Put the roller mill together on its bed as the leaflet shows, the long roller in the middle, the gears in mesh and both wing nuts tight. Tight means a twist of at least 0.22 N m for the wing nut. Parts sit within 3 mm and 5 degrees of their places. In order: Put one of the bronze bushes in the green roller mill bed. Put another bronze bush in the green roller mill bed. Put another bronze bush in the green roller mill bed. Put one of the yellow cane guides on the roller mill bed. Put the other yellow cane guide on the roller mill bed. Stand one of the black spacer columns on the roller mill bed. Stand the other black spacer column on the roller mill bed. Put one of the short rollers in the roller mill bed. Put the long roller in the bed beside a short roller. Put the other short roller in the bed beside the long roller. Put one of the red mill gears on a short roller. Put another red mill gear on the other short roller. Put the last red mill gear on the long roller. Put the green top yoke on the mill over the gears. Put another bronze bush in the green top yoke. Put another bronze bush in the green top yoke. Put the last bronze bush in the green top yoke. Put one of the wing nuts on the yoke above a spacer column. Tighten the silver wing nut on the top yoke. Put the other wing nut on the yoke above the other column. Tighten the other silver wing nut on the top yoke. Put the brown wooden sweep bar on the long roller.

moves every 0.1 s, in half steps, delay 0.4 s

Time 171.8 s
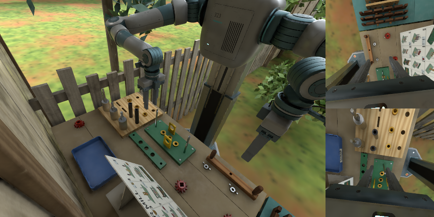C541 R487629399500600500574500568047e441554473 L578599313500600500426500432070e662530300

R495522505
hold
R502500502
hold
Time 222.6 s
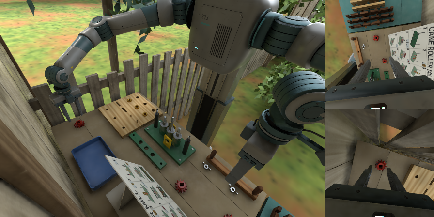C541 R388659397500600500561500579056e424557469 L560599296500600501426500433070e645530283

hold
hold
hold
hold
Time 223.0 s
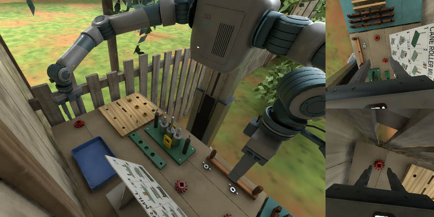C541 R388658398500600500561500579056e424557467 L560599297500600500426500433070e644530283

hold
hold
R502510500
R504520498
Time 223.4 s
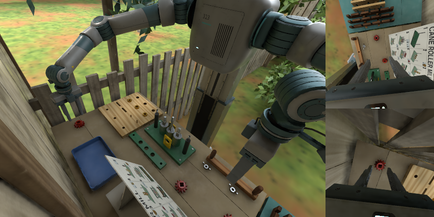C541 R388658398500600500561500579056e424557468 L560599297500600500426500433070e645530283

R504526500
R504522500
R502512502
hold
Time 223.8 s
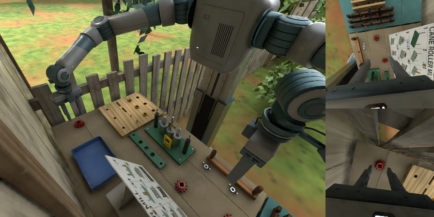C541 R388659397500600500561500579056e424557468 L560599296500600500426500433070e644530283

hold
hold
R502520502
R502538502500502500500
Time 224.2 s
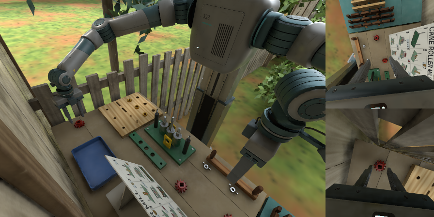C541 R389663397500600500561500579056e425560466 L560599297500600500426500433070e645530283

R502546502
R500536500
R502520502
R502508502
hold
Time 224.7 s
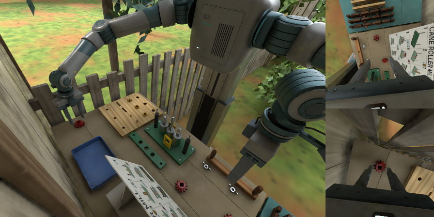C541 R389667397500600500561500579056e426562465 L560599297500600500426500433070e645530283

R500498502500500500460
R500498502500500500460
R502498500500500500460
R502498500500500502490
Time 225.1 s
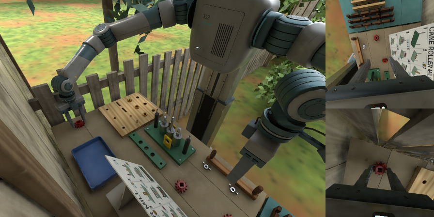C541 R389672397500600500562500579056e427565463 L560599297500600500426500433070e645530283

R502494500500500500490
R508474499500500500490
R521450492
R553436480
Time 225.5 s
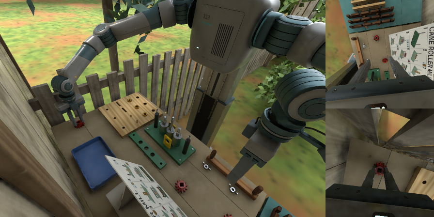C541 R389672397500600500562500579031e427565463 L560599297500600500426500433070e645530283

R586438468500498500500
R605442460500496500500
R614444457
R614446455500496498500
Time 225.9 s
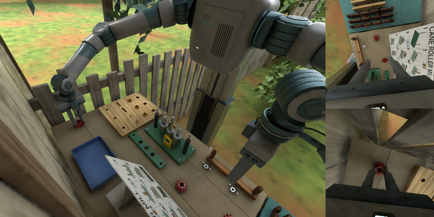C541 R391667396500600500562500579031e425561466 L560599297500600500426500433070e645530283

R614446455
R614446455500496498500
R614446455e499482458
R614446457500496498500
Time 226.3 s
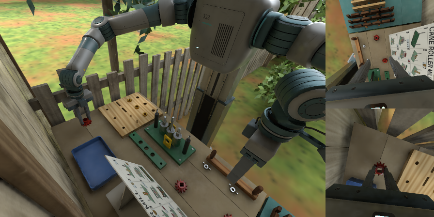C541 R406658390499600500561501580031e424557467 L560599297500600500426500433070e645530283

R612446457
R614446455500496498500
R612446455500496500500
R612446457500496500500
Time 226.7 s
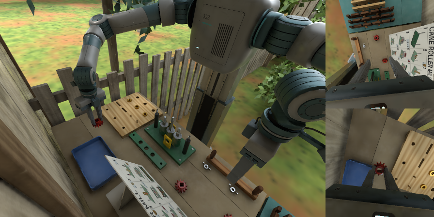C541 R427648381499600500559501581031e424554462 L560599297500600500426500433070e645530283

R612446457
R614446457500496498500
R612446457
R612446457500496498500e529482413
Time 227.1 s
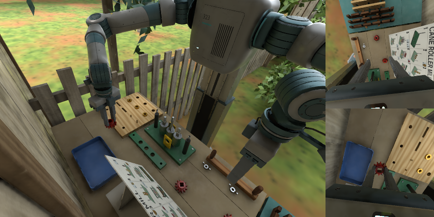C541 R450638371499600500557500582031e425551449 L560599296500600500426500433070e644530283

R605452460e532482413
R582470470500498500500
R557494481498498500500
R527504493
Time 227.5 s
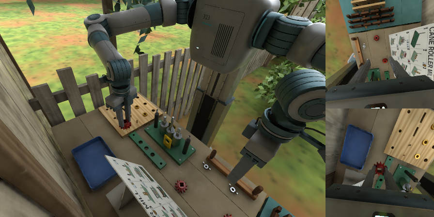C541 R470628363500600500555500583031e429549434 L560599296500600500426500433070e644530283

R510504501
hold
hold
hold
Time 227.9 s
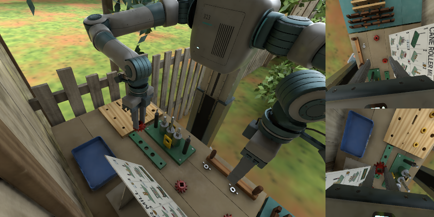C541 R484624357500600500554500584031e433548425 L561599296500600501426500433070e644530283

B499500500
B491500500
B476499500
B461498500
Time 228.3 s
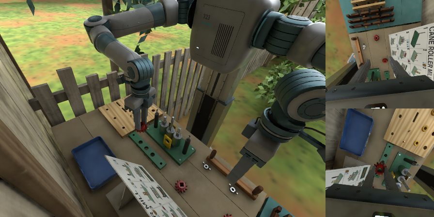C541 R484625357500600500554500584031e433549425 L560599297500600500426500433070e644530283

B451497500
B448497499
B452497499
B464498500
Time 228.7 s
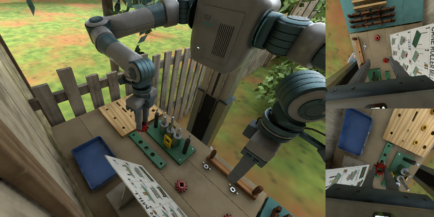C541 R488626361501600500554499584031e440549432 L564600300500600501426501433070e651530290

R491504491502500498500 B480499500
hold
hold
hold
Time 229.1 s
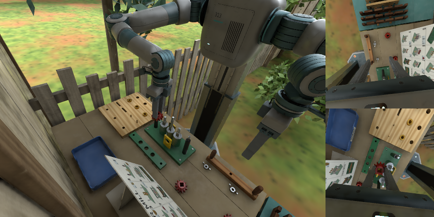C541 R504624377499600499554501584031e452548444 L580598316499600500426499433070e663530302

hold
hold
hold
hold
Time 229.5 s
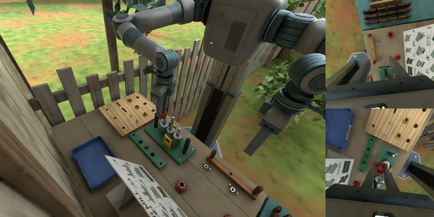C541 R505625378500600500554499584031e455549447 L581599318500600501426501433070e665530305

hold
hold
hold
hold
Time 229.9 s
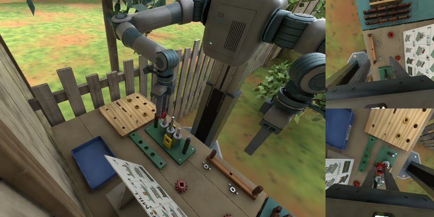C541 R507624380500600500554500584031e455548447 L582598319500600500426500433070e666530305

hold
R514496516
R525498527
R536506538
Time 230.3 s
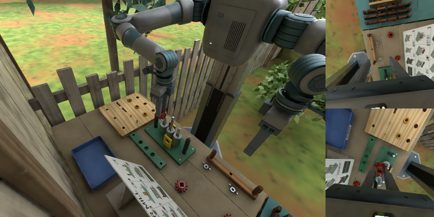C541 R506625379500600500554500584031e455549447 L582599318500600501426500433070e666530305

R536514538
R527522529
R514524516
hold
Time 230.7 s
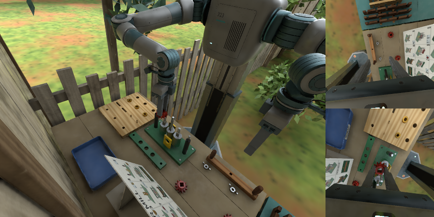C541 R509625382500600500554500584031e455549448 L582599319500600500426500433070e666530305

R500506502
hold
hold
hold
